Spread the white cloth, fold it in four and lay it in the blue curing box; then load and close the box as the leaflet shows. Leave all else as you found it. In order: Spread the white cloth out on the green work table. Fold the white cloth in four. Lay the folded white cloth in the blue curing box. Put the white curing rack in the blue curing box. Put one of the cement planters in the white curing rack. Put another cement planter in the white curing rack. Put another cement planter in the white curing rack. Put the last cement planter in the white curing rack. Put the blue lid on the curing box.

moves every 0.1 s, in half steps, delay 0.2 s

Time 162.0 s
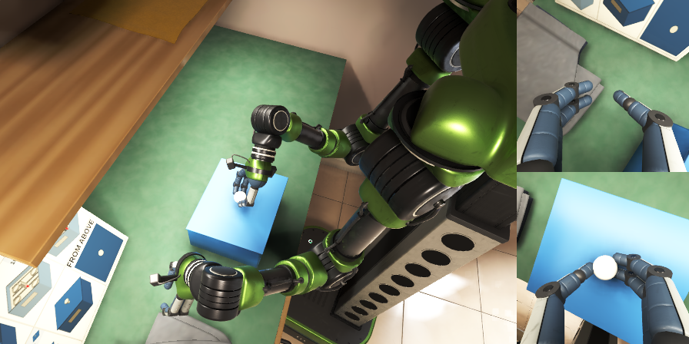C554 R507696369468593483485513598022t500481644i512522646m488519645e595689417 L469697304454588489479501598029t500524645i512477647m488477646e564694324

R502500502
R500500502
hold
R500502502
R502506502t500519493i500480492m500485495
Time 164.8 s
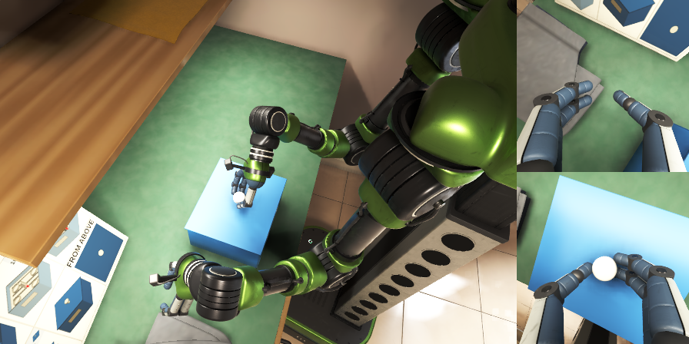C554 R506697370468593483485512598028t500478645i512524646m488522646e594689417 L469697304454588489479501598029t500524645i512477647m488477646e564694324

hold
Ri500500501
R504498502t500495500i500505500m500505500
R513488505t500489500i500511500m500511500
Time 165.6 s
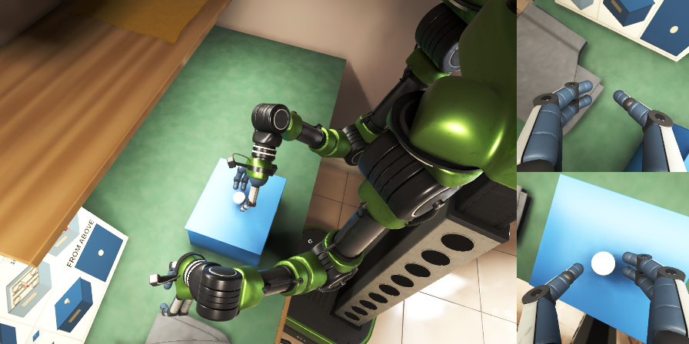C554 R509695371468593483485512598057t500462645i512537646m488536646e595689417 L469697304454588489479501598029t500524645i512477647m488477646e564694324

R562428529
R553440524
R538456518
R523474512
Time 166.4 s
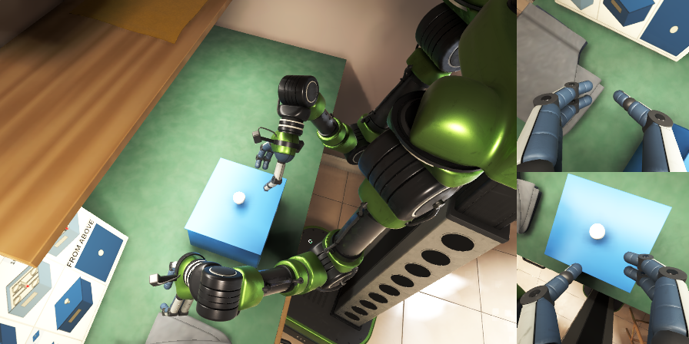C554 R522679377468593483485512598059t500461645i512537646m488538646e597690419 L469697304454588489479501598029t500524645i512477647m488477646e564694324

hold
hold
hold
hold
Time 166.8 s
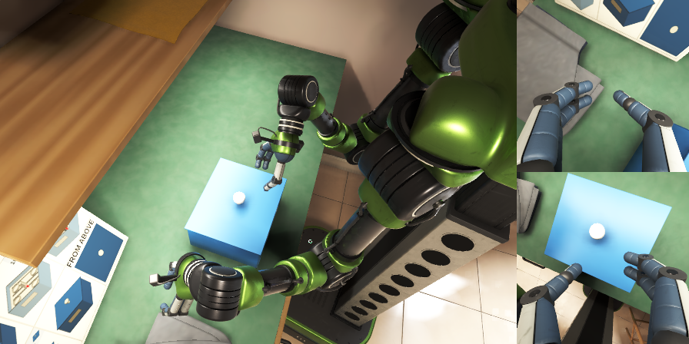C554 R522679377468593483485512598059t500461645i512537646m488538646e597690419 L469697304454588489479501598029t500524645i512477647m488477646e564694324

hold
hold
hold
hold
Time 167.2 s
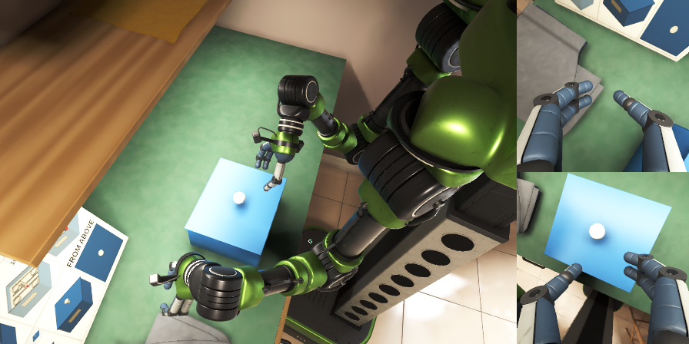C554 R522679377468593483485512598059t500461645i512537646m488538646e597690419 L469697304454588489479501598029t500524645i512477647m488477646e564694324

done
